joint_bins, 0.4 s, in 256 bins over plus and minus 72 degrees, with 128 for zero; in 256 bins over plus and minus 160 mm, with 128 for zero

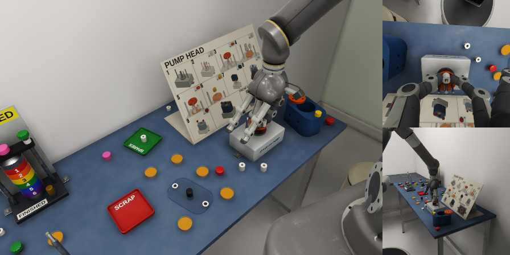R joints 43 35 37 117 -42 45 -105, 523 -93 120, -1 3 -100, -28 96 3, 13, tips 0 -19 175, 30 123 159, 0 18 177, -30 123 159. Torso joints 858. Base. Camera -13 329 703, 70 -23 -68, -37 -92 -7

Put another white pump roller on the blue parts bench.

128 128 128 128 128 128 128 0 128 133 126 128 120 134 128 120 123 128 119 134 128 128 128 128
